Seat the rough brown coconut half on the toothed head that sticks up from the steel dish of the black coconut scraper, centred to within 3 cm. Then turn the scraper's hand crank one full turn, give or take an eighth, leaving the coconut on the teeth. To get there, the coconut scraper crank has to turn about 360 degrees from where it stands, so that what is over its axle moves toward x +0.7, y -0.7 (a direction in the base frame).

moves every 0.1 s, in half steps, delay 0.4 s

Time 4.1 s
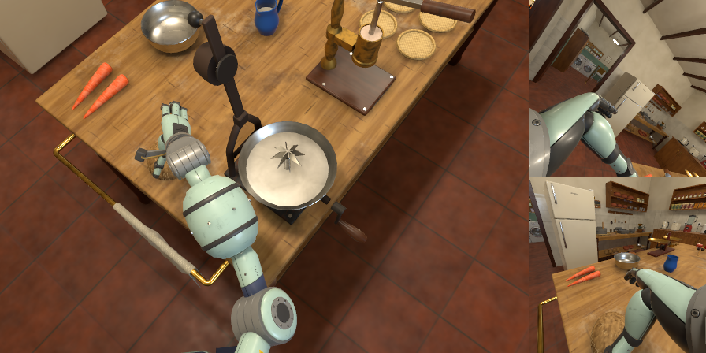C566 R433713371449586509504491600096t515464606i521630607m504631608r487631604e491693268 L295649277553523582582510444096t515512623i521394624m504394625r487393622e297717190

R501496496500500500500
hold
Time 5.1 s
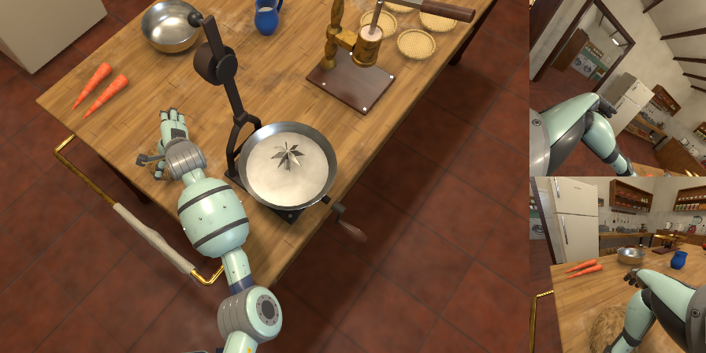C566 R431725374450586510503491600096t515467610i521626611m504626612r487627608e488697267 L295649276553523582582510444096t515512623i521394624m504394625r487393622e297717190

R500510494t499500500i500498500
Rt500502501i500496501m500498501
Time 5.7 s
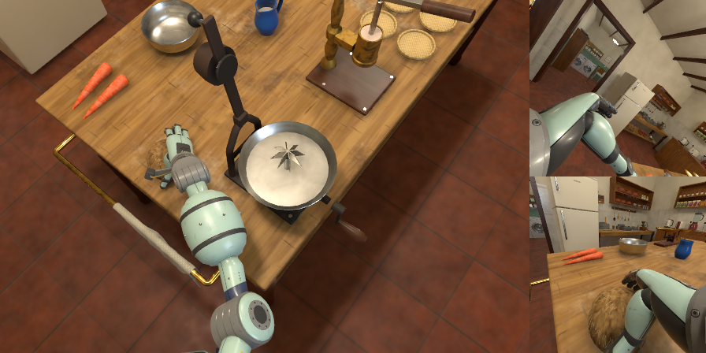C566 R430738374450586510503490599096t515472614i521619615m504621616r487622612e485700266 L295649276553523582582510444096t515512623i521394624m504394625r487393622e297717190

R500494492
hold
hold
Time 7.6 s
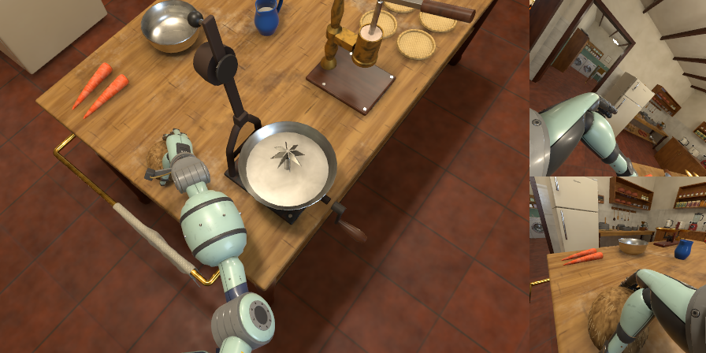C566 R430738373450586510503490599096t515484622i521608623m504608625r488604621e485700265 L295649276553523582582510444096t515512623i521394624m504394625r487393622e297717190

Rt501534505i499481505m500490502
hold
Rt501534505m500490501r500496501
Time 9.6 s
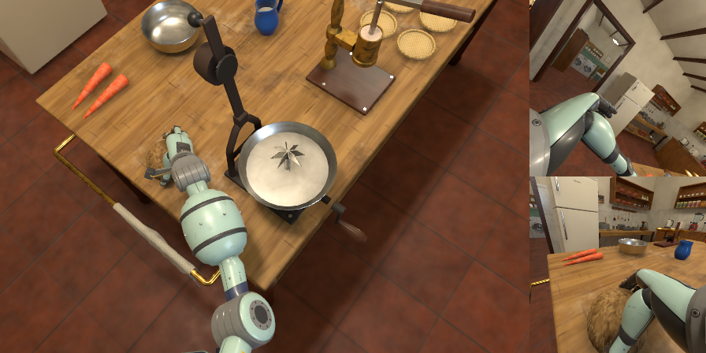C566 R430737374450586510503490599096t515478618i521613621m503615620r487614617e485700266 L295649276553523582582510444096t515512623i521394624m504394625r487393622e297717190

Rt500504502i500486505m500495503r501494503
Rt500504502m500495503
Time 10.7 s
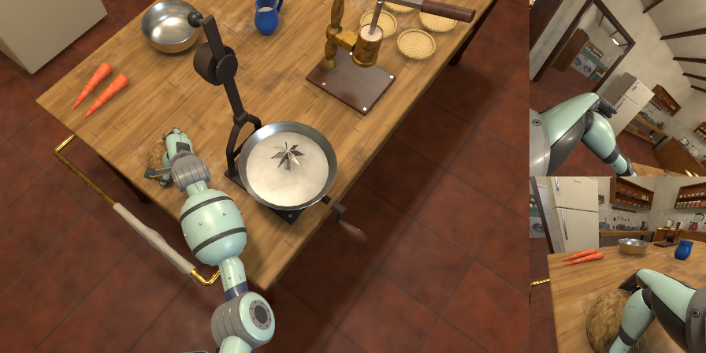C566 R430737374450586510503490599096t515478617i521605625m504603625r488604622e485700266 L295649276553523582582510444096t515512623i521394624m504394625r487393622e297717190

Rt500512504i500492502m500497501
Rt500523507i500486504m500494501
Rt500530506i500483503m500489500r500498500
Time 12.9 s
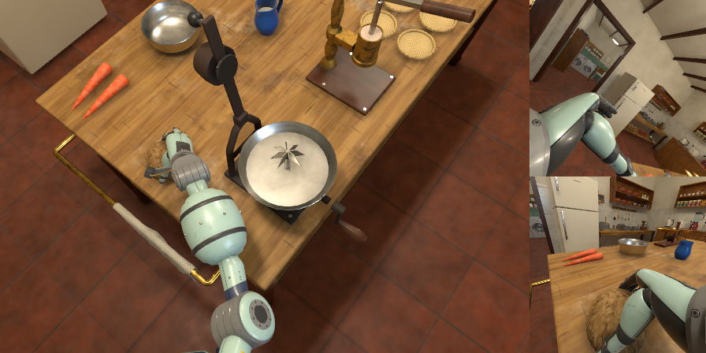C566 R430737374450586509503491600096t516487622i521598626m503602625r488597622e485700266 L295649276553523582582510444096t515512623i521394624m504394625r487393622e297717190

R499462496
R499458496t497520502i498482502m502480500r501494501
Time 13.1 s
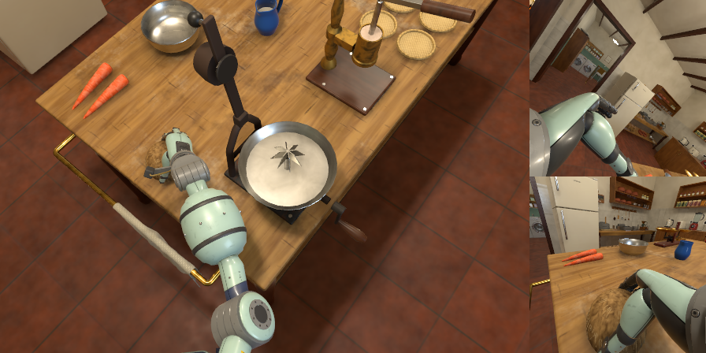C566 R430736373450586509503491600096t515487622i521598626m503602625r488597622e485700266 L295649276553523582582510444096t515512623i521394624m504394625r487393622e297717190

R502468494
hold
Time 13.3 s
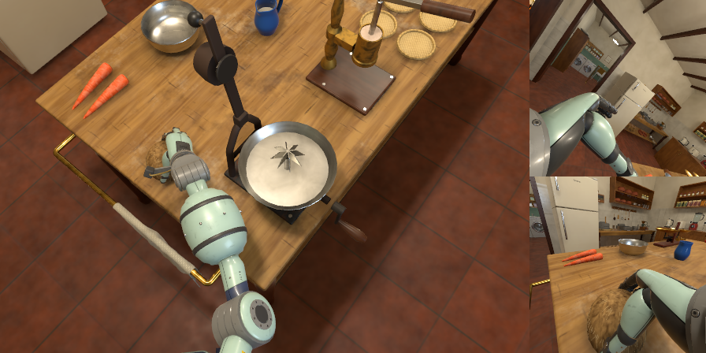C566 R430735374450586509503491600096t512487622i521598626m504602625r487597622e486699266 L295649277553523582582510444096t515512623i521394624m504394625r487393622e297717190

Rt498519502r501495501
hold
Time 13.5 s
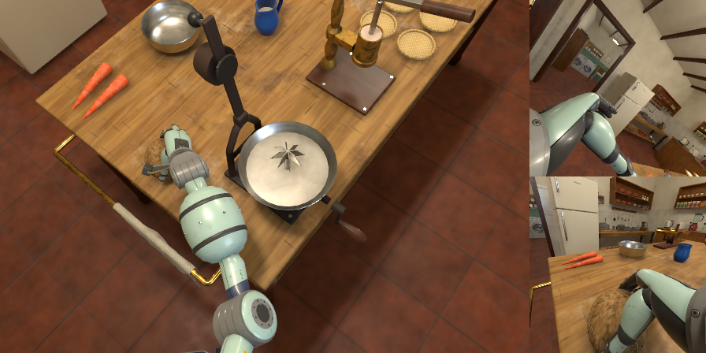C566 R430731374450586510503490600096t512487622i521598626m504602625r488597622e487698266 L295649277553523582582510444096t515512623i521394624m504394625r487393622e297717190

R500492494
R505474491t499519502
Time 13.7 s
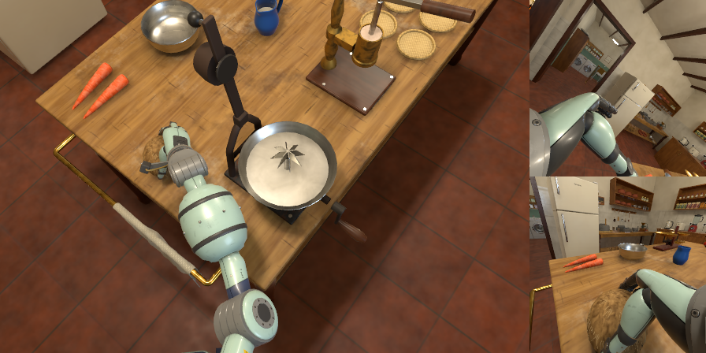C566 R430730373450586510503490599096t512487622i521598626m504602625r488597622e487698267 L295649276553523582582510444096t515512623i521394624m504394625r487393622e297717190

R511456484500502500500e505480512
R524438474500506500500
R536430460500508500500t499519502r500496500
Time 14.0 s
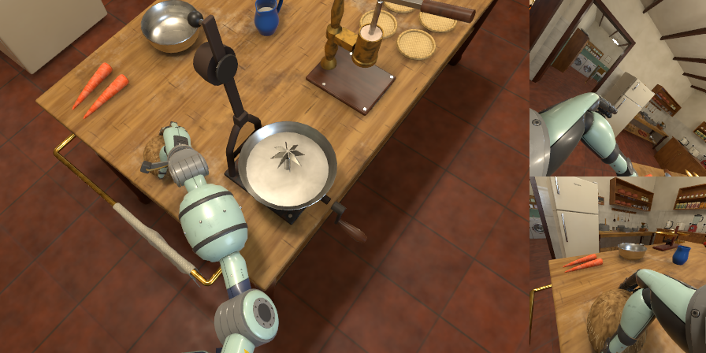C566 R430730374450586510503491600096t513487622i521598626m504602625r488598622e487698267 L295649277553523582582510444096t515512623i521394624m504394625r487393622e297717190

R547426451500510500500
R554426442500510500500
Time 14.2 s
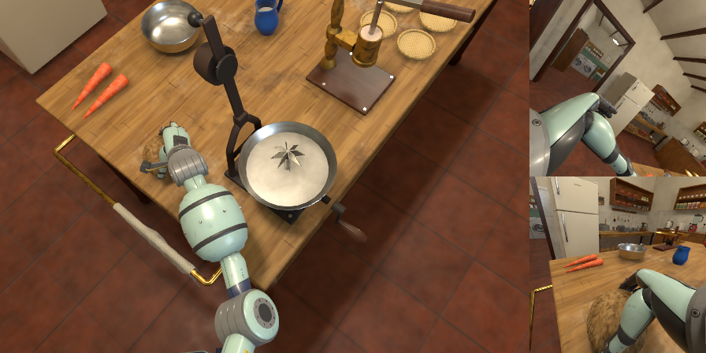C566 R431727373450586510503490599096t513487622i521598626m504602625r488597622e489697266 L295649277553523582582510444096t515512623i521394624m504394625r487393622e297717190

R562424441500512500500t499519502r501495501
R562430443500512500500
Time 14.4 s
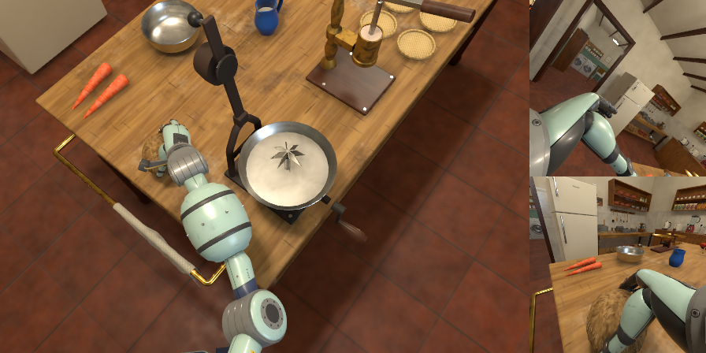C566 R434720370451586511506490599096t514487622i521598626m504602625r488597622e495697265 L295649277553523582582510444096t515512623i521394624m504394625r487393622e297717190

R565430446500512500500
R571430447500510500500
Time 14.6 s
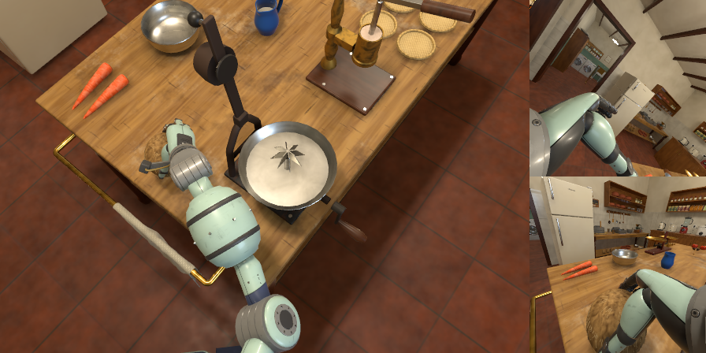C566 R439712365451586513510490599096t515487622i521598626m504602625r488597622e502696262 L295649277553523582582510444096t515512623i521394624m504394625r487393622e297717190

R576430453500510500500
R580432460498510499500t497519502i497481502m502480500r500496500
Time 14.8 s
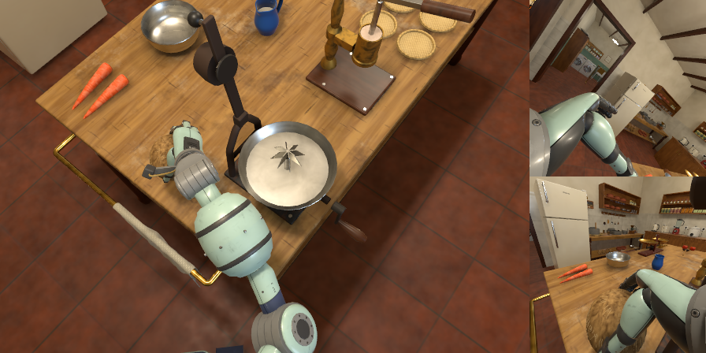C566 R446705359452586516514490598096t516487622i521598626m504602625r488597622e509695259 L295649276553523582582510444096t515512623i521394624m504394625r487393622e297717190

R585436470498508499500e539462488
R591438480500508500500e537460488
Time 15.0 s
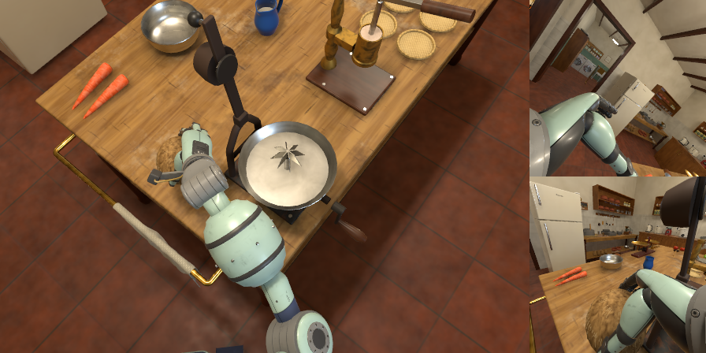C566 R452698353453586518519489598096t516487622i521598626m504602625r488597622e515693255 L295649277553523582582510444096t515512623i521394624m504394625r487393622e297717190

R594446491500506500500
R599456503500506500500
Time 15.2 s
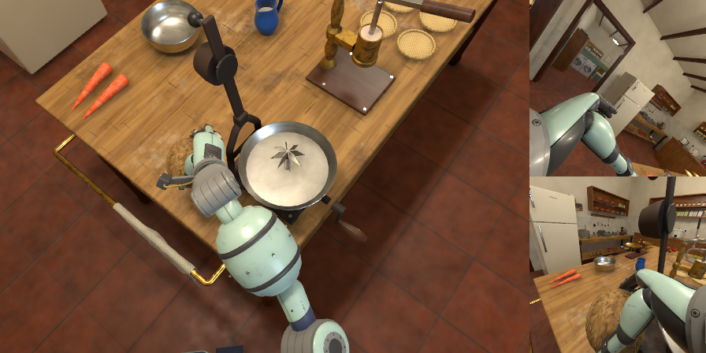C566 R460691349454586520522489597096t516487622i521598626m504601625r488597622e521690252 L295649276553523582582510444096t515512623i521394624m504394625r487393622e297717190

R602468514
R600484520498504501500
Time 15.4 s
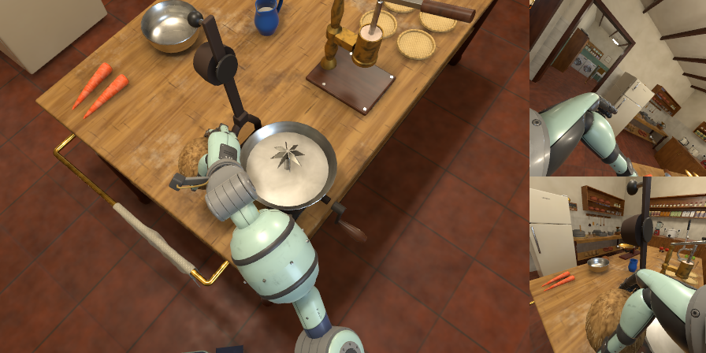C566 R470684346455587521525489596096t516486622i521598626m504601625r488597622e527686249 L295649276553523582582510444096t515512623i521394624m504394625r487393622e297717190

R595496523t496519502
R581506523
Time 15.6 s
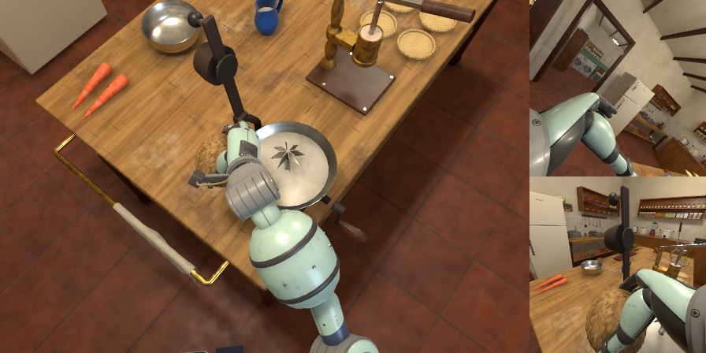C566 R480679346455586522527489596096t516486622i521598626m504601625r488597622e531682247 L295649276553523582582510444096t515512623i521394624m504394625r487393622e297717190

R558518516502502501500
R537522508
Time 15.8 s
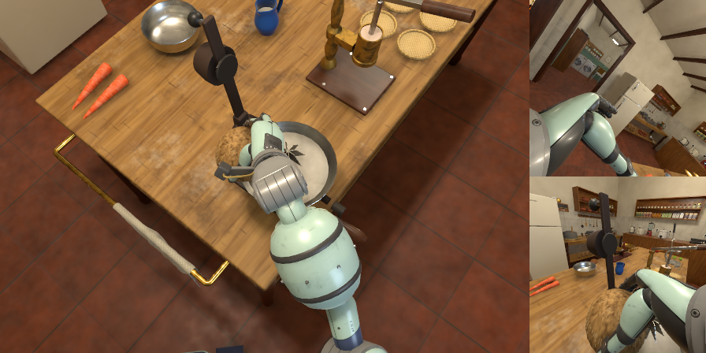C566 R493676349455586523529490595096t516486622i521598626m504601625r488597622e533680246 L295649276553523582582510444096t515512623i521394624m504394625r487393622e297717190

R518514503
hold
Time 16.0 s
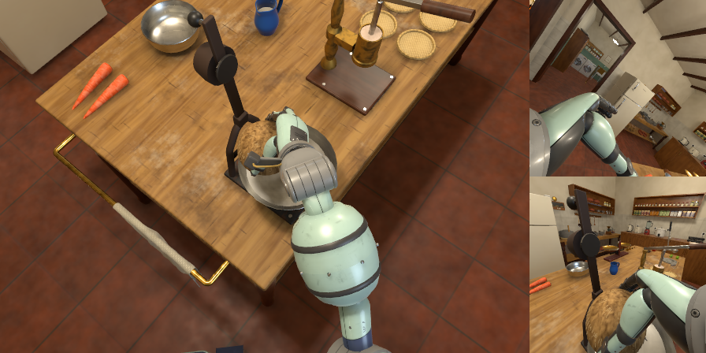C566 R501676351455586522530491595096t516486622i521598626m504601625r488597622e534679245 L295649277553523582582510444096t515512623i521394624m504394625r487393622e297717190

hold
hold
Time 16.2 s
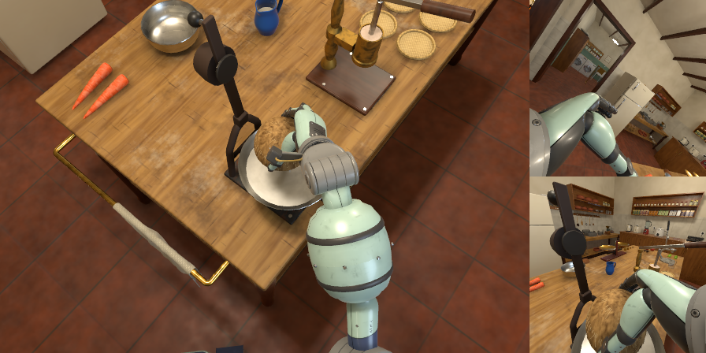C566 R506679353455586523530490595096t516486622i521598626m504601625r488597622e534679244 L295649277553523582582510444096t515512623i521394624m504394625r487393622e297717190

hold
Rt495520502i498481502r501496500
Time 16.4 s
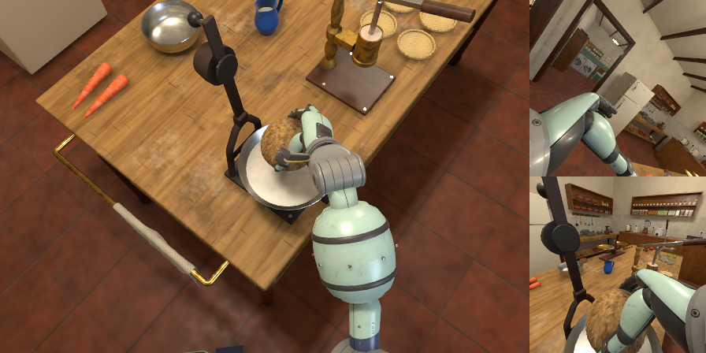C566 R508680354455586523530490595096t516486622i521598626m504601625r488597622e534679244 L295649276553523582582510444096t515512623i521394624m504394625r487393622e297717190

R500496492
hold
hold
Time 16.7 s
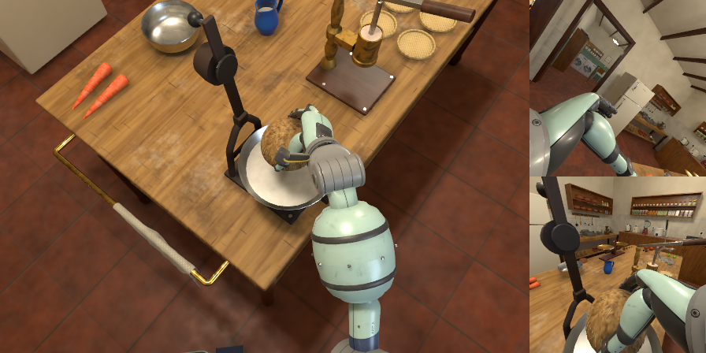C566 R508680354455586523530490595096t516486622i521598626m504601625r488597622e534680244 L295649276553523582582510444096t515512623i521394624m504394625r487393622e297717190

R501500496
R501518496
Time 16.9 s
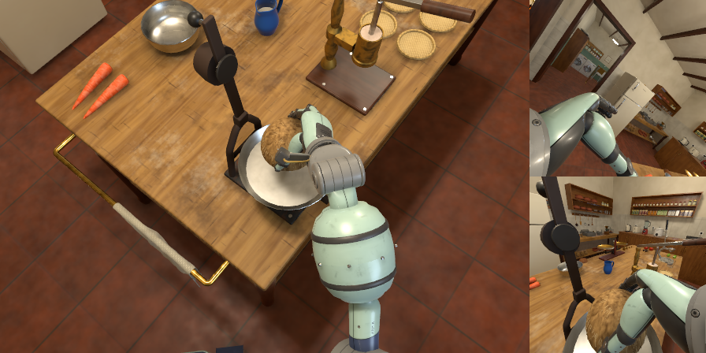C566 R507680354455586523530490595096t515487622i521598626m504602625r488597622e534680244 L295649277553523582582510444096t515512623i521394624m504394625r487393622e297717190

R501540496
R503556497
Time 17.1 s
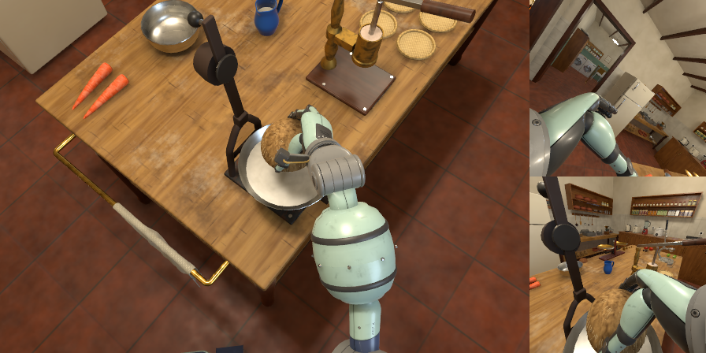C566 R507680353455586523530490595096t515487622i521598626m504602625r488597622e534680244 L295649276553523582582510444096t515512623i521394624m504394625r487393622e297717190

R503562497
R501552496
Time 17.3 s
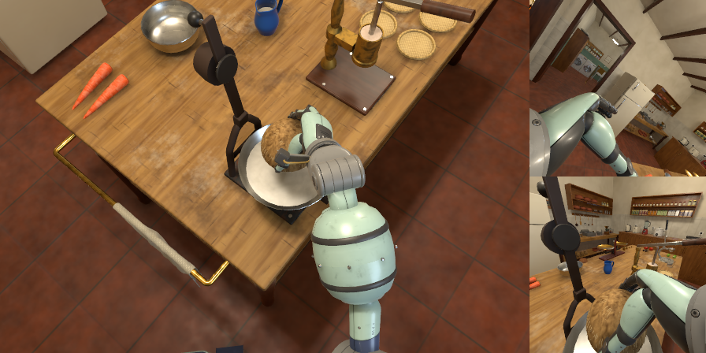C566 R507682354455586523530490595096t515487622i521598626m504602625r488597622e534680243 L295649276553523582582510444096t515512623i521394624m504394625r487393622e297717190

R499536496
R499516496
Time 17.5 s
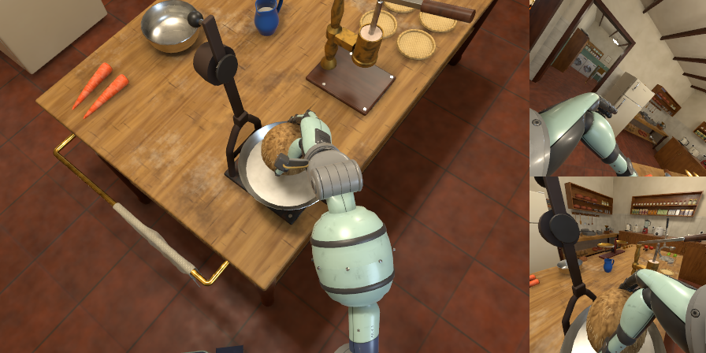C566 R508688354455586523530490595096t515487622i521598626m504602625r488597622e534683242 L295649277553523582582510444096t515512623i521394624m504394625r487393622e297717190

hold
Rt497520502r501495501
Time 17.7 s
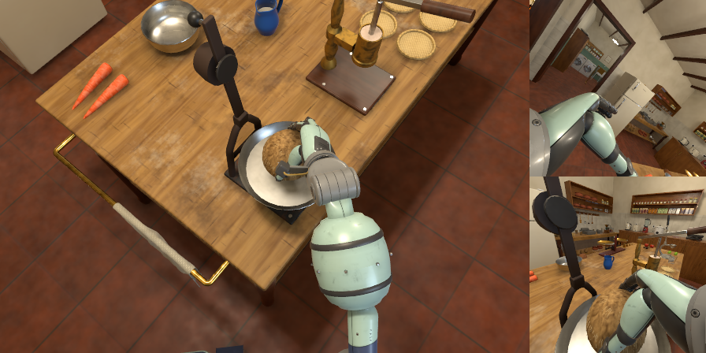C566 R508694354455586523530490595096t515487622i521598626m504602625r488597622e534685240 L295649277553523582582510444096t515512623i521394624m504394625r487393622e297717190

hold
R501502496t498515503i498486502m502486501r501496501
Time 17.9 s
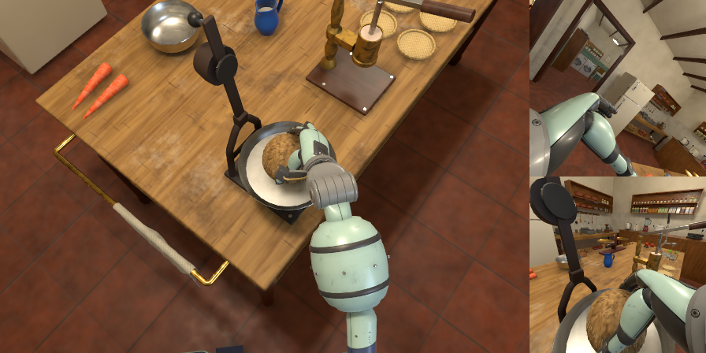C566 R508696354455586524530490595096t515487622i521598626m504602625r488597622e534686240 L295649276553523582582510444096t515512623i521394624m504394625r487393622e297717190

Rt499505501i499495501m501495501r500499500
Rt499500500i500501500m500501500r500501500
Rt499500500
Rt499500500i500501500m500501500r500501500
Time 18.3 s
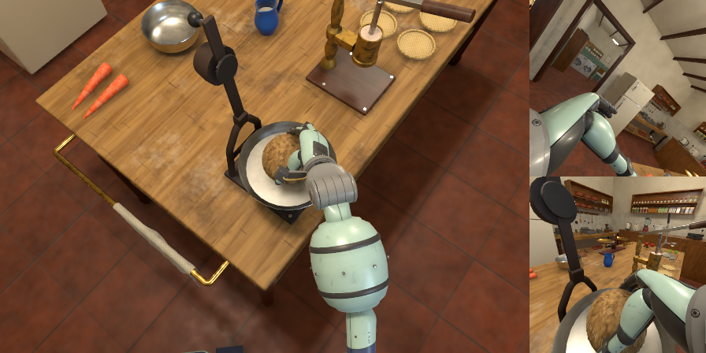C566 R508696354455586523530490595096t515487622i521598626m504602625r488597622e534686240 L295649276553523582582510444096t515512623i521394624m504394625r487393622e297717190

Rm500501500r500501500
Rt500499500i500502500m500503500r500503500
